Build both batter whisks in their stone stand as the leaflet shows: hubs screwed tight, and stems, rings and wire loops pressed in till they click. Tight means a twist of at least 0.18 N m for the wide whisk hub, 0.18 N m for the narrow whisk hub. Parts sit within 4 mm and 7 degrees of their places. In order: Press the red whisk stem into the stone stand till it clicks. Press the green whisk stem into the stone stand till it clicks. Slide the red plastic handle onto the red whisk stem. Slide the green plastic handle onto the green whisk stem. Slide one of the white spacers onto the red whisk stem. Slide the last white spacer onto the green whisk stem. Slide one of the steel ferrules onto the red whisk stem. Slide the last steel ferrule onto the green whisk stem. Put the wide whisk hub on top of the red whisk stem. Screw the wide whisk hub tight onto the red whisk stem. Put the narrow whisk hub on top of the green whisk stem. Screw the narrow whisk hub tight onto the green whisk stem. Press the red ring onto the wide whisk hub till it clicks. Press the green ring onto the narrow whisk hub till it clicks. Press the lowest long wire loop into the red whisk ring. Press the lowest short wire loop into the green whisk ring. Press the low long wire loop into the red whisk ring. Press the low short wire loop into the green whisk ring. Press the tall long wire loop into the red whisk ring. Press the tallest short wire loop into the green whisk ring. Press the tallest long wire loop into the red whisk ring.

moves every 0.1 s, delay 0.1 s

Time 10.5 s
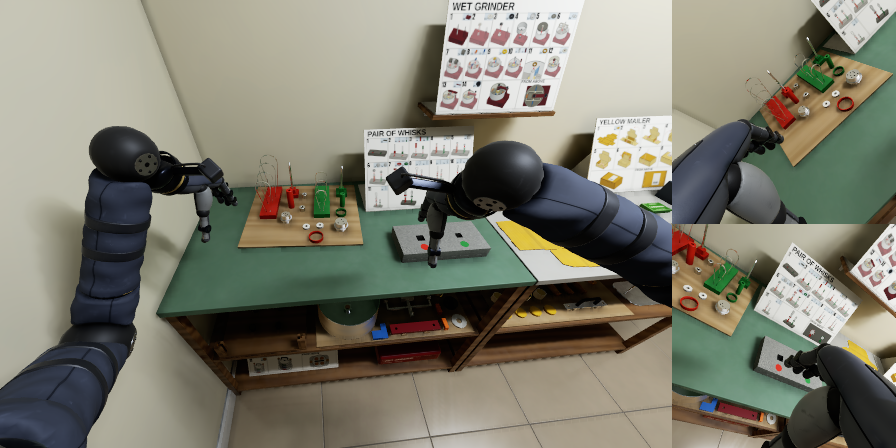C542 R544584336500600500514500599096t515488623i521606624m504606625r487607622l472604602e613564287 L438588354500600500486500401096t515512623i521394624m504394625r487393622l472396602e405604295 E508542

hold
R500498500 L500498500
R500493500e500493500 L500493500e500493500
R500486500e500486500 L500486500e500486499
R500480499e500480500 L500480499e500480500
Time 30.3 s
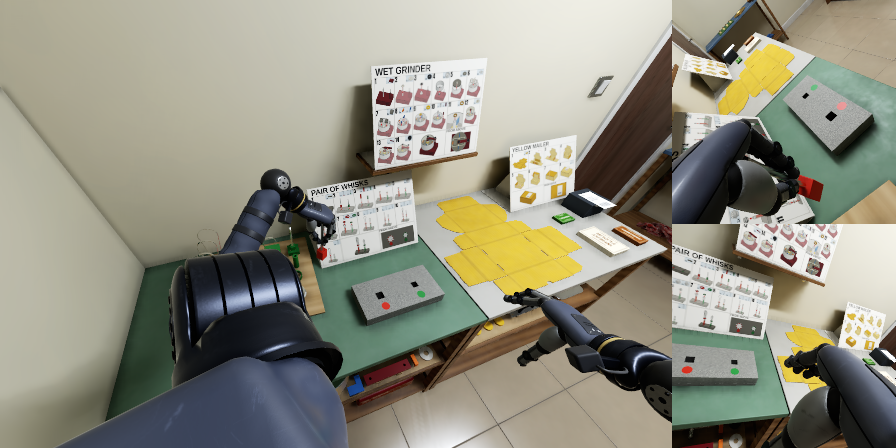C542 R591622311476593527519477595096t515488623i521606624m504606625r487607622l472604602e605591194 L493633382499600500401499487000t516463624i524450625m507448626r490459559l478459554e438616318 E561542

L550501483500515499500
L550504484500515499500
L549509484500514499500e526504514
L547516484500513499500i499502499m499503498
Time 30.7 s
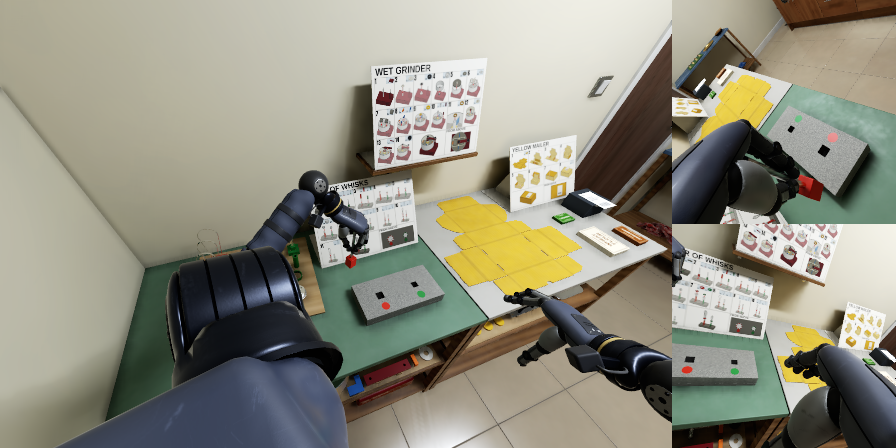C542 R591622311476593527519477595096t515488623i521606624m504606625r487607622l472604602e605591194 L515634374499600500401499512000t516462624i524450625m507449625r490459559l478459554e445616325 E561542

L543524485500512499500
L534532489500510499500
L521541493500509499500
L510541496500506499500
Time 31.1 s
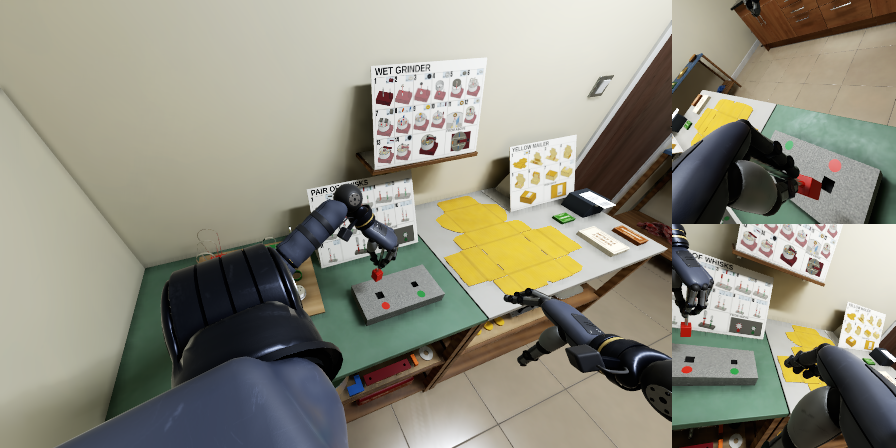C542 R590622311476593527519477595096t515488623i521606624m504606625r487607622l472604602e605590194 L533644368500600500404500530000t516462624i524449625m506450625r490459559l478459554e456618328 E561542

L503533499
L500521500
L499509500500500500500
L500502499t500495499
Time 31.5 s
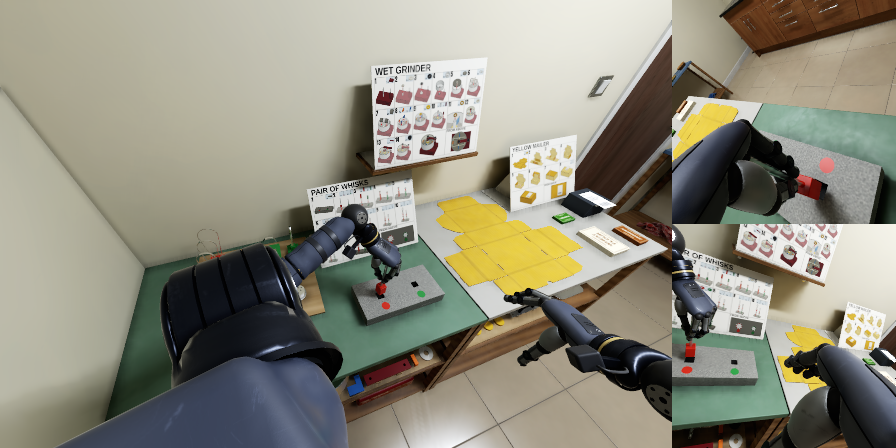C542 R591622311476593527519477595096t515488623i521606624m504606625r487607622l472604602e605590194 L536659367500600500406500535000t515462624i524449625m506450625r490459559l478459554e458621326 E561542

Li499502500m500502500
Lr500500501l500501501
L500500500500502500500t500496499
L500500500499506499500
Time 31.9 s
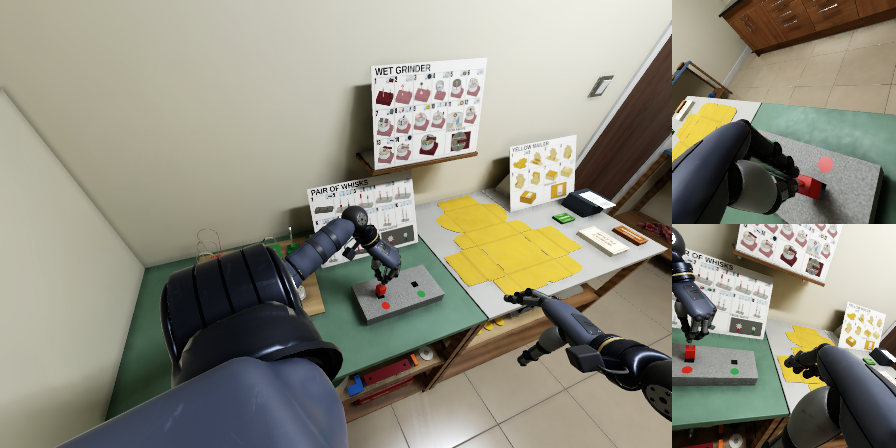C542 R591622311476593528519477595096t515488623i521606624m504606625r487607622l472604602e605590194 L536659367500600500406500535000t516461624i524448626m506449625r490459559l478459554e458621326 E561542

L500500500499509498500
L500501501499510499500
L500501501499508499500
L500500500499504499500
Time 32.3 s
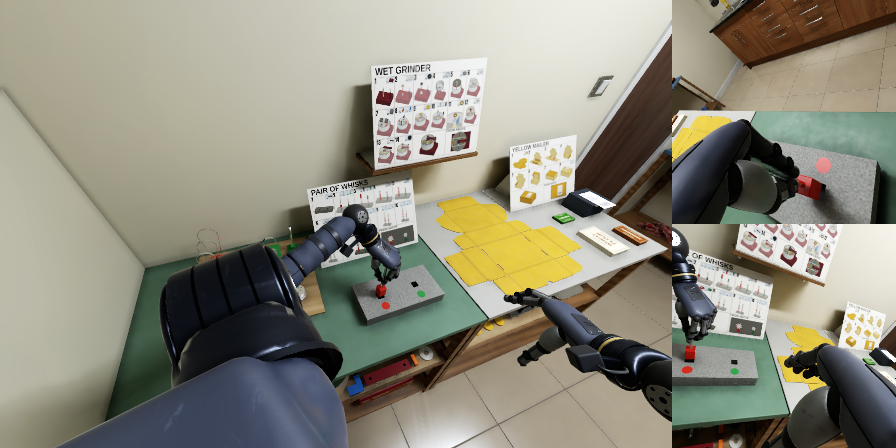C542 R591622311476593528519477595096t515488623i521606624m504606625r487607622l472604602e605590194 L536660367502600499411502546000t516462624i524449626m506450625r490459560l478460555e460620328 E561542

hold
hold
L499502499500500499500
L498505499500500498500
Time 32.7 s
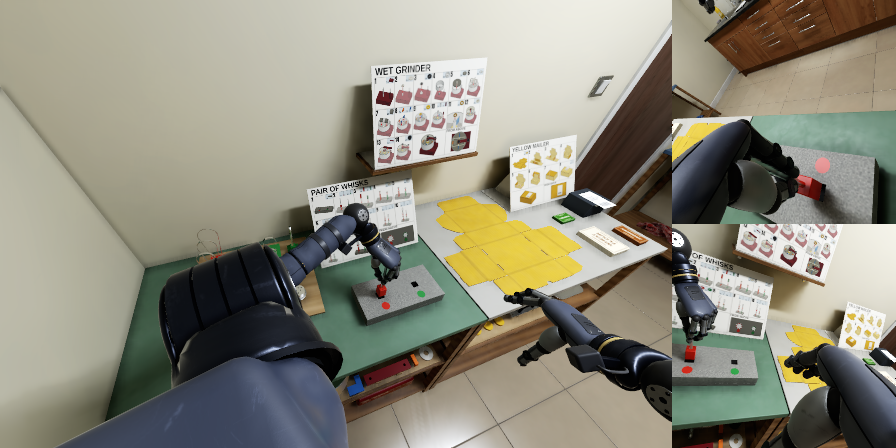C542 R591622311476593528519477595096t515488623i521606624m504606625r487607622l472604602e605590194 L536660367502600498413503549000t516462624i524449626m506450625r490459560l478460555e460619329 E561542

L498506499
L499506499
L500507499
L500508499
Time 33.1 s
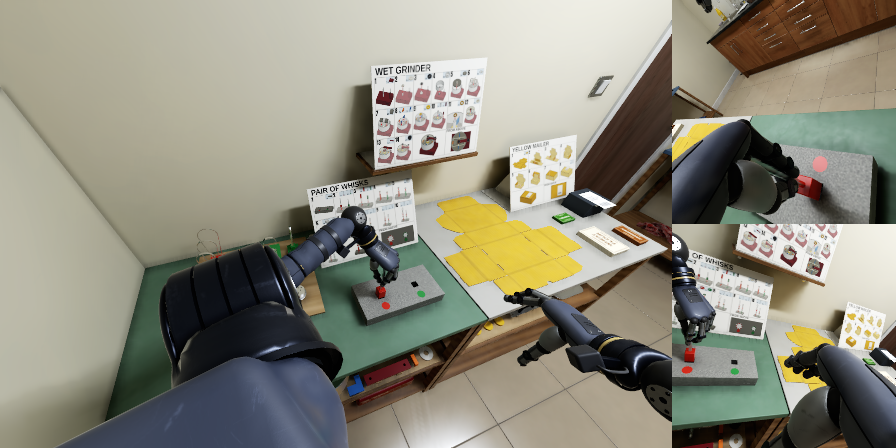C542 R591622311476593527519477595096t515488623i521606624m504606625r487607622l472604602e605590194 L536662367504600498413505549000t516462624i524449626m506450625r490459560l478460555e460620328 E561542

L500510500
L500512500
L500514500
L500515500
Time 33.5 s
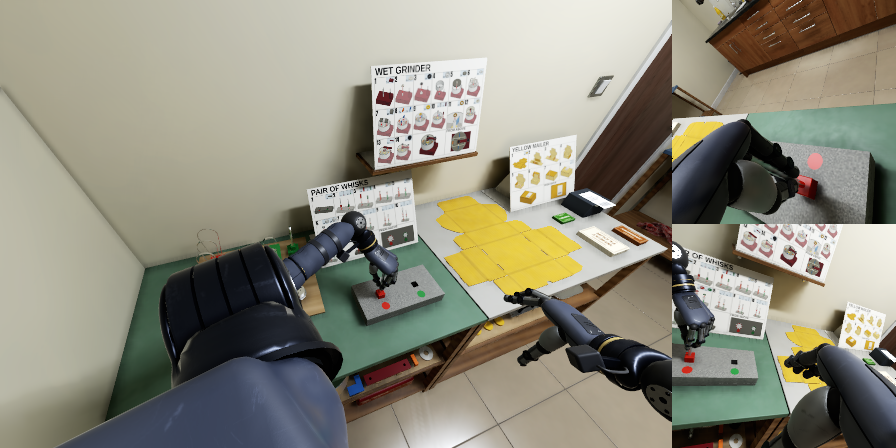C542 R591622311476593528519477595096t515488623i521606624m504606625r487607622l472604602e605590194 L536667367504600497413505549000t516462624i524449626m506450625r490459560l478460555e460621327 E561542

L500514500
L500513499
L499512498t500495499
L499513499
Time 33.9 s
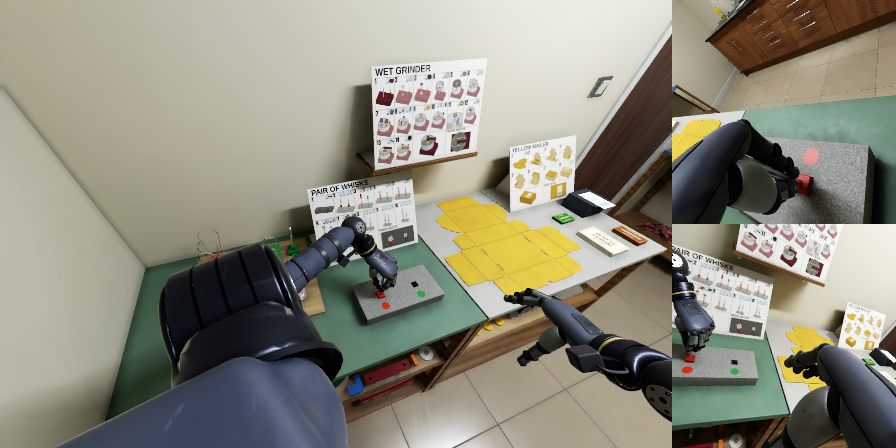C542 R591622311476593528519477595096t515488623i521606624m504606625r487607622l472604602e605591195 L536671368505600498413505549000t515462624i523449626m506452624r490459560l478460555e462622327 E561542

Lt500494498i500502499r500500499l501500499
L498511499
L498506499
L498501499
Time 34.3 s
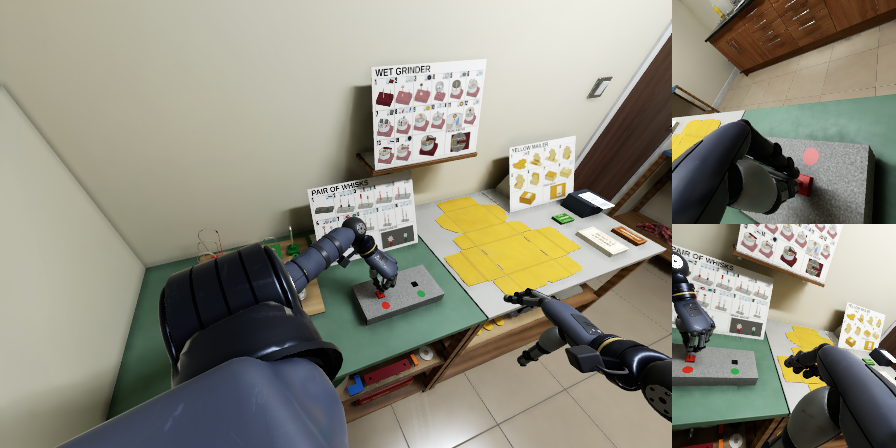C542 R591622311476593528519476595096t515488623i521606624m504606625r487607622l472604602e605591195 L536671368505600499413505549000t515462624i524450625m506453624r490459559l479460554e462622327 E561542

L498498499
L499496499
L499495499
hold
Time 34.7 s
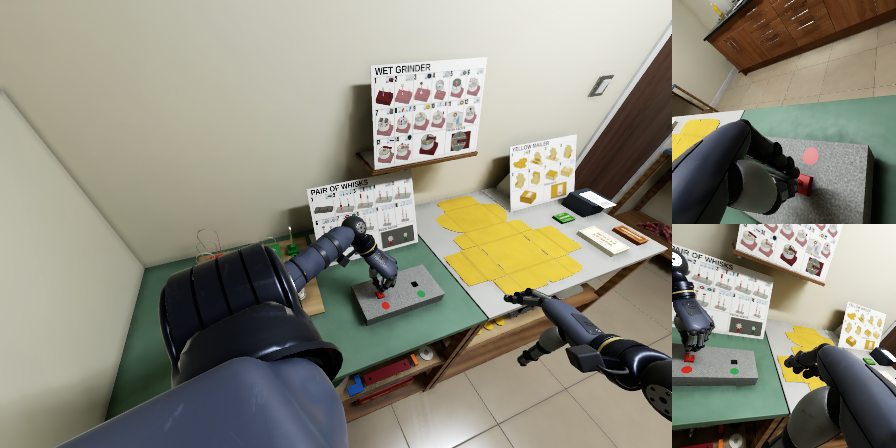C542 R590622310476593527519477595096t515488623i521606624m504606625r487607622l472604602e605590194 L536670367504600498413504549000t515462624i524450625m506451625r490459559l479460554e461621326 E561542

hold
Li499502499m500502499l500499500
Lm500501499
Lt500498499i500498500m501497499r500500501l500500501
Lt500505500i501490501m501489500r500501504
Lt500510500i501488500m501485500l501503504
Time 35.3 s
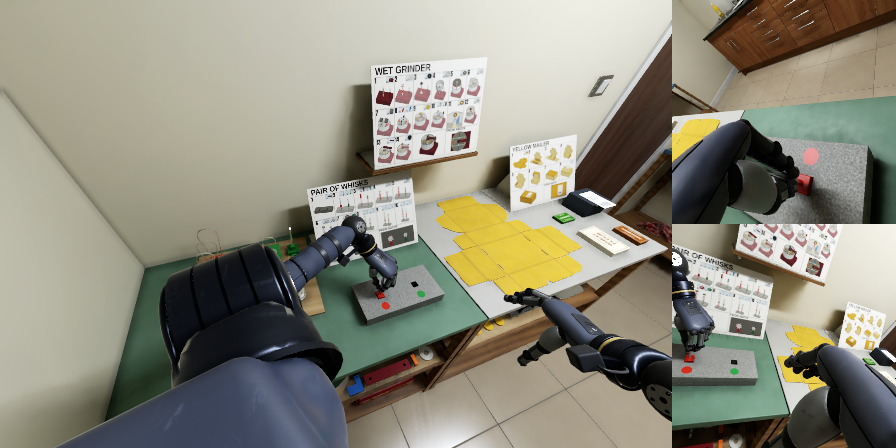C542 R591622310476593527519477595096t515488623i521606624m504606625r487607622l472604602e605590194 L535670367503600498413504549000t515461624i524449625m506450624r490459560l479459554e461621326 E561542

Lt500511500i500485500m500485501
Lt500507501i499492500r500500502
Lm500497500r500500502l500500501
Ll500499501
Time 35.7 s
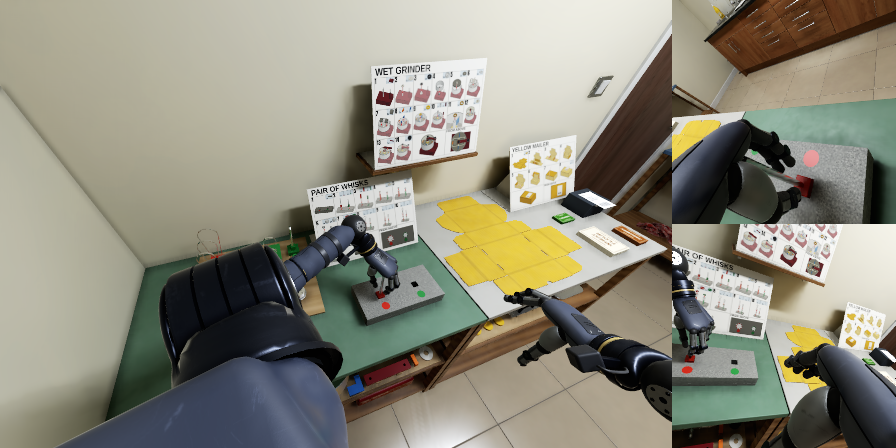C542 R591622311476593528519477595096t515488623i521606624m504606625r487607622l472604602e605590195 L536670367504600498413505549023t515472624i524434625m506434625r491460564l479462558e461621327 E561542

Lr499500502
Ll500499501
L500498500r500500501e502501498
L500486500l500500501
L500472500
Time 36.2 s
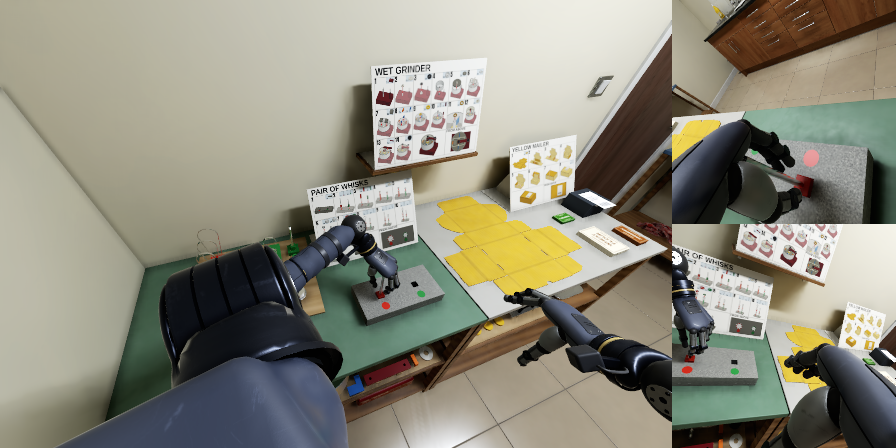C542 R591622311476593528519477595096t515488623i521606624m504606625r487607622l472604602e605590195 L536669367504600498413504549023t515472625i523434626m507434625r490460566l479461559e461621326 E561542

L499459500
L499451500
L499447500500498500500
L498447501500494500500
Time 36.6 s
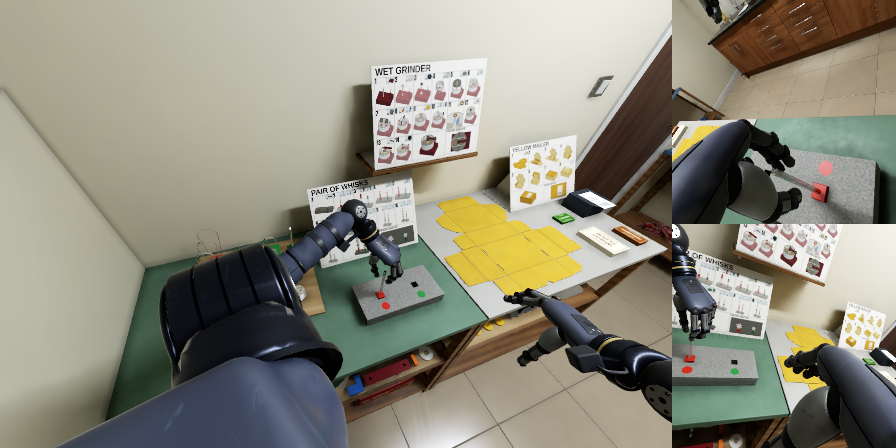C542 R591622311476593527519477595096t515488623i521606624m504606625r487607622l472604602e605591194 L536653367504600498413505549023t515472625i523434626m507434625r490460566l479461560e459619329 E561542

L494448504499489500500e496493507
L489451508499485500500e495494505
L483458511500483500500e491494504
L477465513500482501500
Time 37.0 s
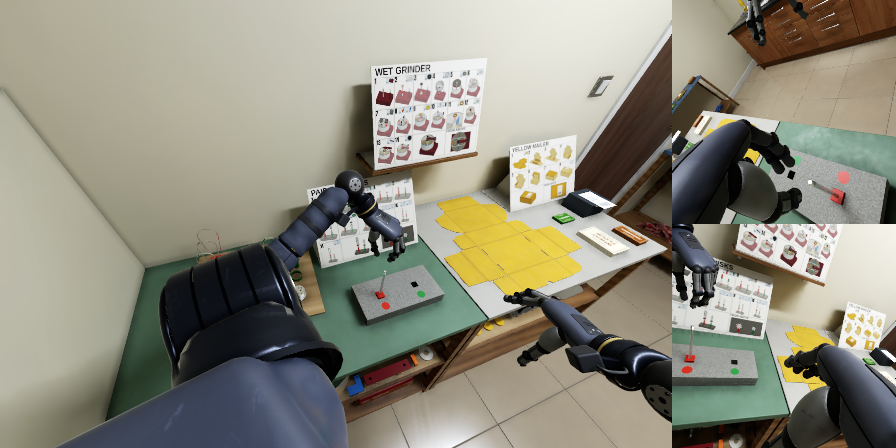C542 R591622311476593528519477595096t515488623i521606624m504606625r487607622l472604602e605591194 L533630369505600498406505535023t515472625i523434626m507434625r490460566l479461560e457615333 E561542

L474471515500481501500
L472475516500482501500
L472480515499482501500
L471483515499482500500
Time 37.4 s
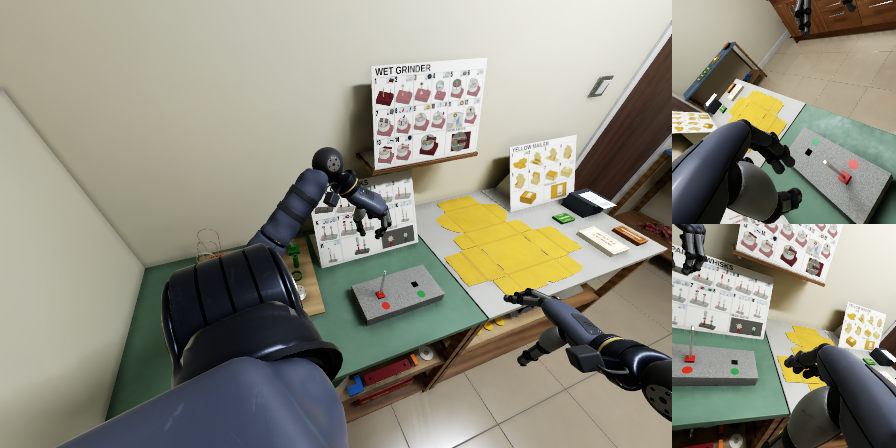C542 R591622311476593528519477595096t515488623i521606624m504606625r487607622l472604602e605590194 L522616375504600500400504508023t515472625i523434626m507434625r490460566l479461560e451612333 E561542

L471486515500482500500
L471488515500482501500e485495496
L471489515500482501500e480491496
L470490514500482501500
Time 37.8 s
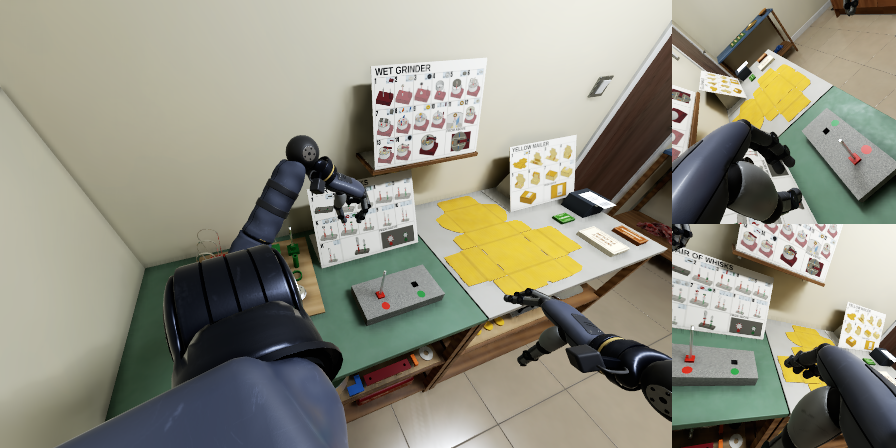C542 R591622311476593528519477595096t515488623i521606624m504606625r487607622l472604602e605590194 L509610382504600500402504480023t515472625i523434626m507434625r490460566l479461560e445611331 E561542

L471491514500482501500
L472492514500482501500
L472493515500482501500
L472493515500482501500
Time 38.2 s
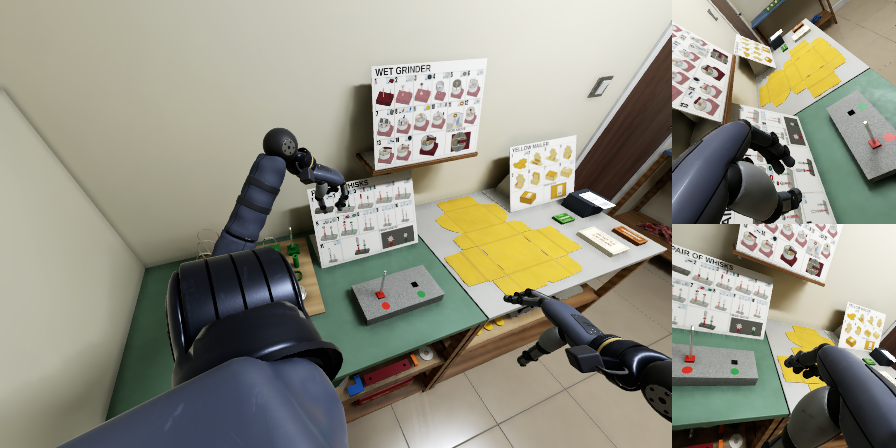C542 R591622311476593528519477595096t515488623i521606624m504606625r487607622l472604602e605591194 L496606389503600501412504454023t515472625i523434626m507434625r490460566l479461560e440610329 E561542

L472493515500482501500
L472493516500482501500
L473493517500482501500
L474494517500482501500
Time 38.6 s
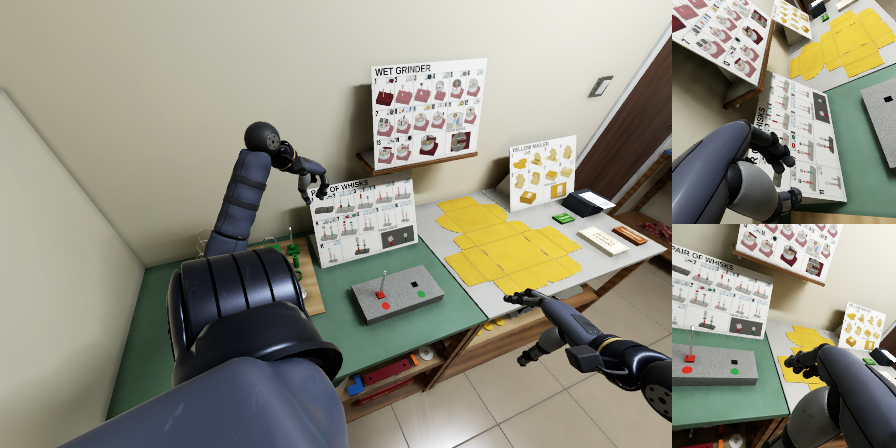C542 R591622311476593528519477595096t515488623i521606624m504606625r487607622l472604602e605591194 L484603396502600502428503431023t515472625i523434626m507434625r490460566l479461560e438609329 E561542

L474497518500482501500
L474499520500482500500
L475503521500482500500
L477508522500482501500
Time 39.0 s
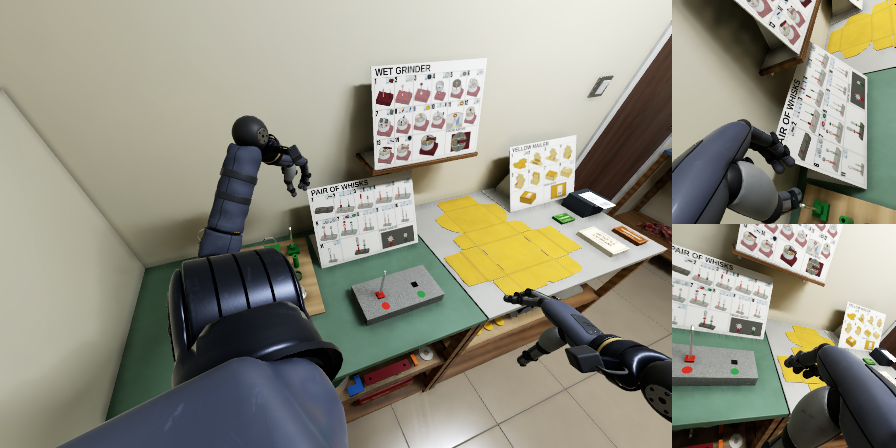C542 R591622311476593528519477595096t515488623i521606624m504606625r487607622l472604602e605591194 L472601404502600502449502414023t515472625i523434626m507434625r490460566l479461560e437608329 E561542

L479514522499482501500
L482519522500482501500
L486524520500482501500
L489529518500482500500
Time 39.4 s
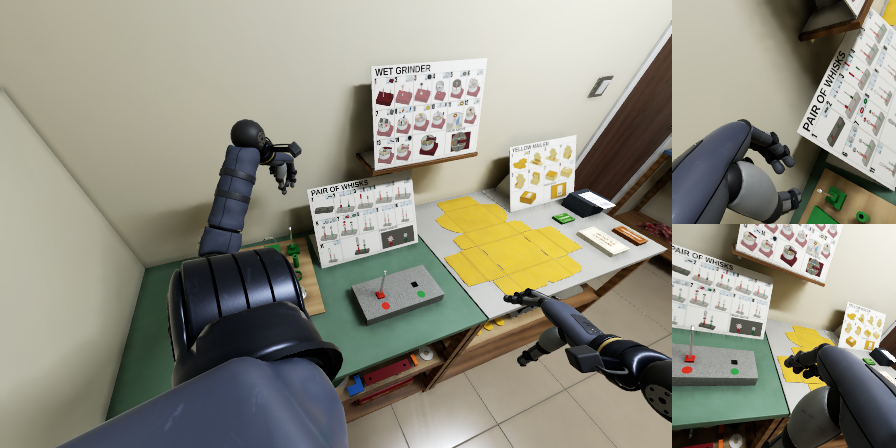C542 R591622311476593528519477595096t515488623i521606624m504606625r487607622l472604602e605591194 L462607414501600501475501403023t515472625i523434626m507434625r490460566l479461560e437607330 E561542

L492534515500482500500
L494538512500482501500
L496541510500482501500
L497543508500482500500
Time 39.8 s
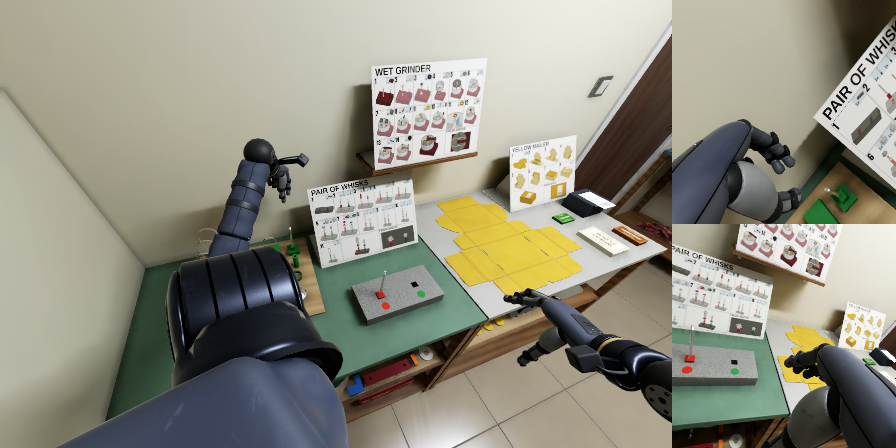C542 R591622311476593528519477595096t515488623i521606624m504606625r487607622l472604602e605591194 L458621420500600500502500400023t515472625i523434626m507434625r490460566l479461560e441611328 E561542

L499547506500482500500
L500548504500483500500
L500543502501487500500
L500534500501492500500e506508493
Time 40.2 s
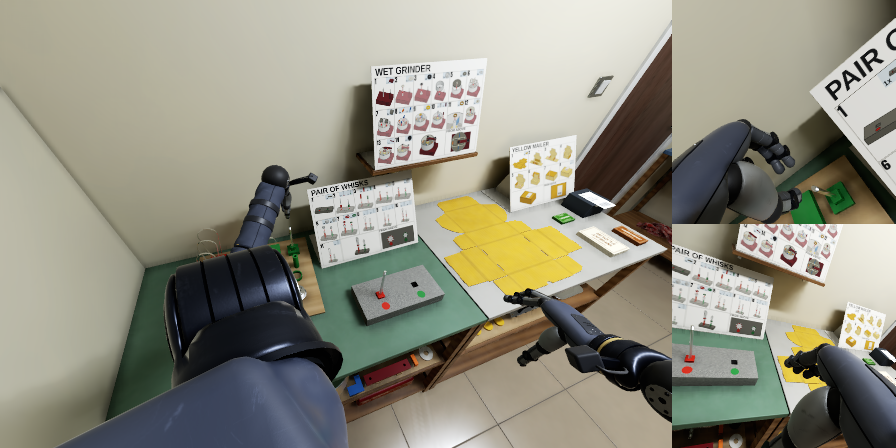C542 R591622311476593528519477595096t515488623i521606624m504606625r487607622l472604602e605591194 L457641423501600499529499404023t515472625i523434626m507434625r490460566l479461560e447617325 E561542

L500519499
hold
hold
hold
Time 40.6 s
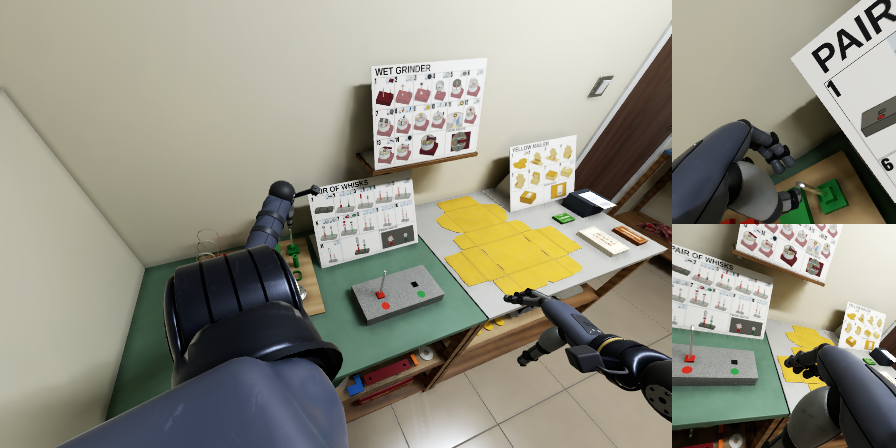C542 R591622311476593527519477595096t515488623i521606624m504606625r487607622l472604602e605591194 L457651424501600500535500406023t515472625i523434626m507434625r490460566l479461560e449619323 E561542

L501513500
L502527500
L502537500
L501540500
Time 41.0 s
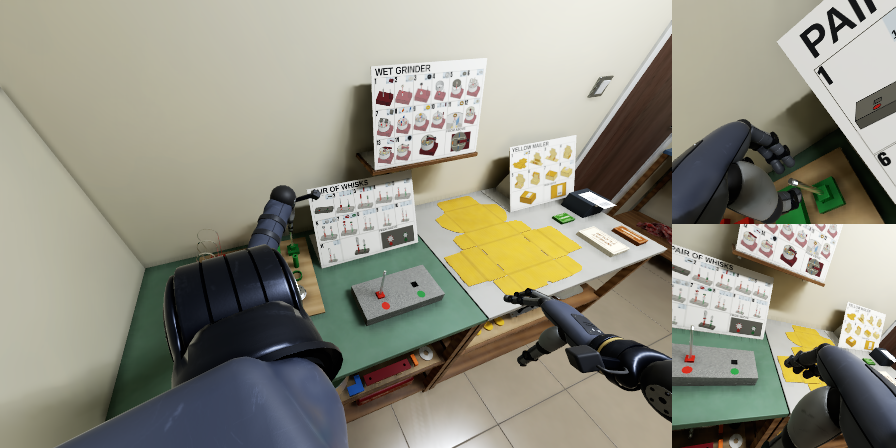C542 R591622311476593528519477595096t515488623i521606624m504606625r487607622l472604602e605591195 L458657424501600500535500406023t515472625i523434626m507434625r490460566l479461560e450620322 E561542

L500535500
L500527499
L500520499
L500514500
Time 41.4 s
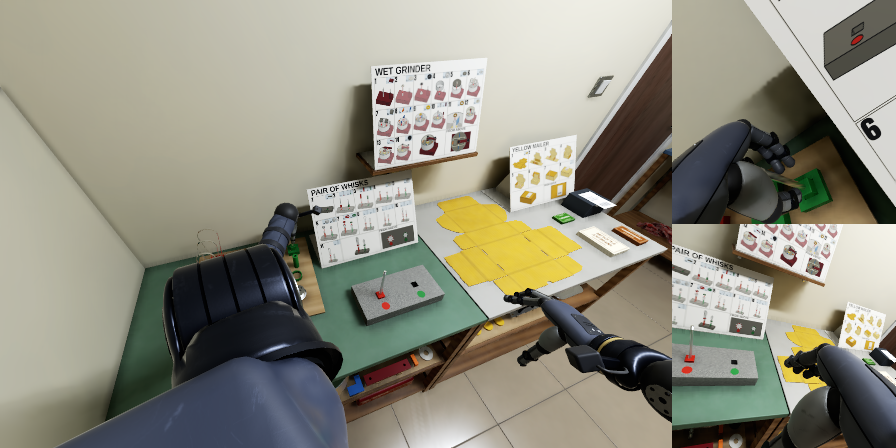C542 R591622311476593528519477595096t515488623i521606624m504606625r487607622l472604602e605591194 L458672424501600500535500406023t515472625i523434626m507434625r490460566l479461560e453622321 E561542

L500507500
hold
hold
hold
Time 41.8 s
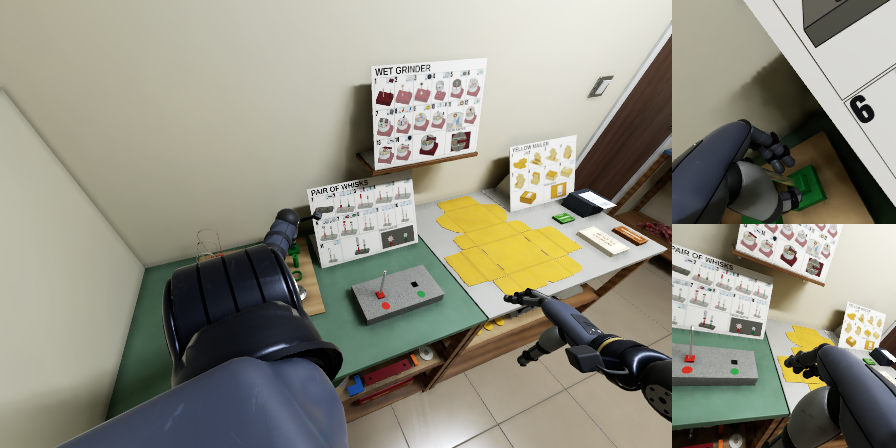C542 R591622311476593528519477595096t515488623i521606624m504606625r487607622l472604602e605591194 L458676424501600500535500406023t515472625i523434626m507434625r490460566l479461560e454623321 E561542

Lt500493500i500506500m500504501
hold
Lt500493499i500506499m500505500
Lt500494500i500506500m500506500
Lt500494500i500505500m500506500
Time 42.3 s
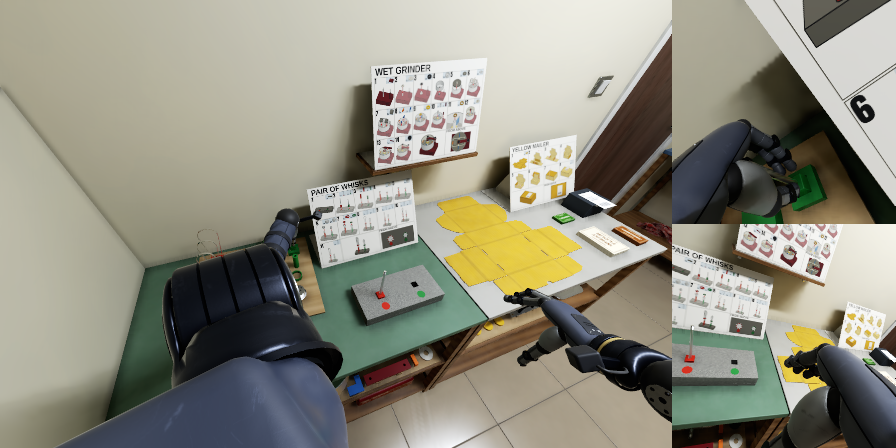C542 R591622311476593528519477595096t515488623i521606624m504606625r487607622l472604602e605591194 L458676424501600500535500406011t515465625i524441625m507439625r490460566l479461560e454623321 E561542

Li500505500m500505500
Lt500500499i500506500m500506500
Li500505500m500506500
L500494500t500493498i500501499m500502499
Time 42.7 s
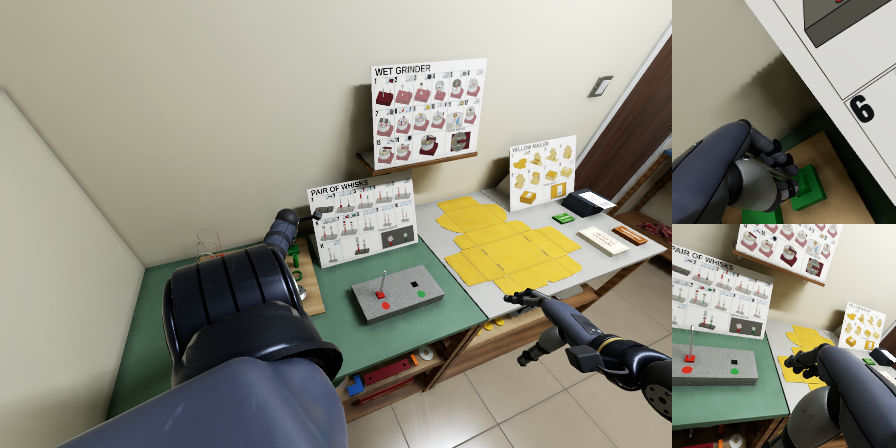C542 R591622311476593528519477595096t515488623i521606624m504606625r487607622l472604602e605591195 L458675424501600500535500406002t515463625i524447626m507445626r490460566l479461560e454623321 E561542

L500483500t500490498r500500497l500499498
L500469500500501500500l501500497
L499456500500503500500t500493498i499500499m499502498r500500497
L499449499500506500500t500496499m499504498r500500497l500500498
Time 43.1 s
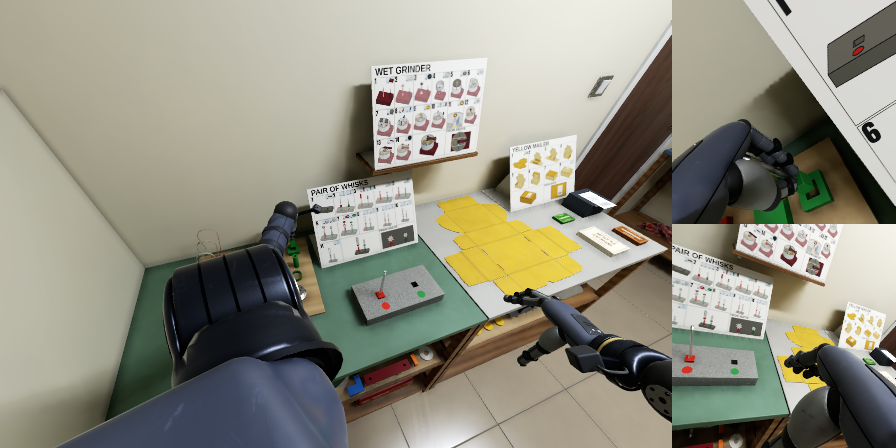C542 R591622310476593527519477595096t515488623i521606624m504606625r487607622l472604602e605591194 L458666424501600500534500406000t516459624i524446625m507444626r490460563l479461557e452622320 E561542

L500446498500507500500t500496499i499502500l500499498
L500446497499508500500t500495499i500502500m500504498r500499498
L501445497499509500500l500499498
L501445496500509500500i500502499r499499498e485484512
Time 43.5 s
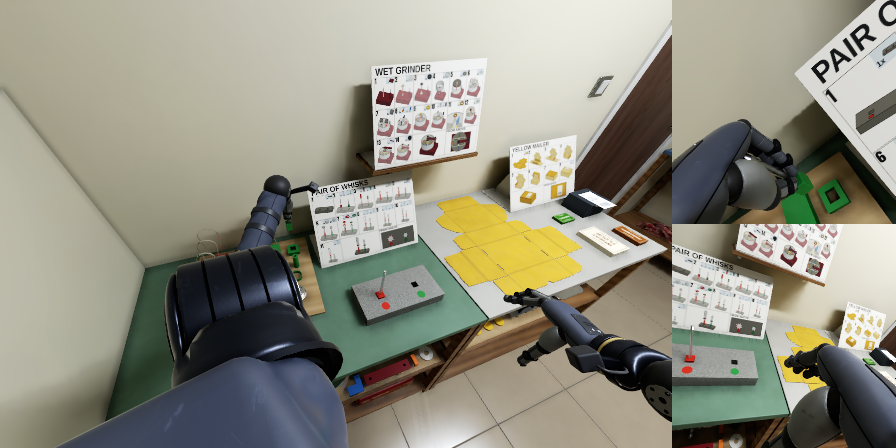C542 R591622311476593527519477595096t515488623i521606624m504606625r487607622l472604602e605591194 L458643423500600500523500403000t516459625i523447625m506444626r490459561l479460555e446618323 E561542

L502445494500510500500t499495498m500504498
L503446492499510500500
L505446490499510500500
L509448487500511500500
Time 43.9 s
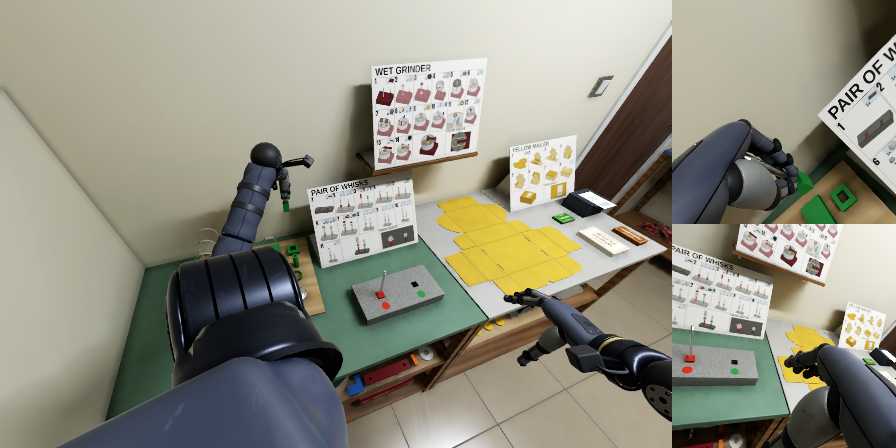C542 R591622311476593527519477595096t515488623i521606624m504606625r487607622l472604602e605591194 L459619420500600500509500400000t516459625i524447625m506444625r490459559l478460554e441611328 E561542

L512449484500512500500
L518453481500512500500
L525459478499512500500
L534470476499512500500
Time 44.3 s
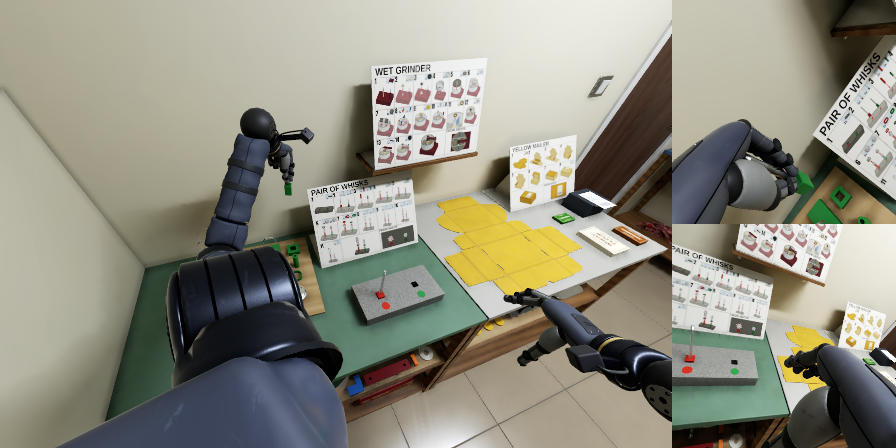C542 R591622311476593527519477595096t515488623i521606624m504606625r487607622l472604602e605590194 L466597412500600501491501400000t516459624i524447625m506444625r490459559l478460554e439605334 E561542

L542482476500512499500e497489507
L547494477500512499500e492489504
L550502479499512500500e499493505
L551507481499512500500e506496507
